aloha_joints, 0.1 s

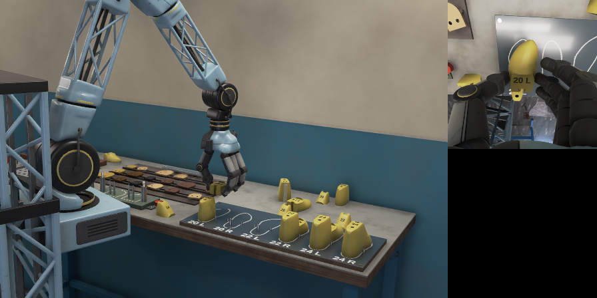R joints 6 13 1 128 -1 37 70, 540 -39 109, 2 -1 -100, 29 -96 1, 40, tips 0 -33 177, 30 39 178, 0 30 179, -30 39 178. Torso joints 454. Base. Camera -521 -1236 594, 65 72 -23, 75 -66 3
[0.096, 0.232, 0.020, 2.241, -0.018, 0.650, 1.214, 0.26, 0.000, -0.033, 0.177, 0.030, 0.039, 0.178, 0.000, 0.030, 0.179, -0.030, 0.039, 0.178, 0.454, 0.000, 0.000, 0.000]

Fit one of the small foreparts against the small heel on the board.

[0.091, 0.225, 0.026, 2.251, -0.015, 0.661, 1.211, 0.17, 0.000, -0.024, 0.174, 0.030, 0.040, 0.178, 0.000, 0.017, 0.176, -0.030, 0.039, 0.178, 0.454, 0.000, 0.000, 0.000]
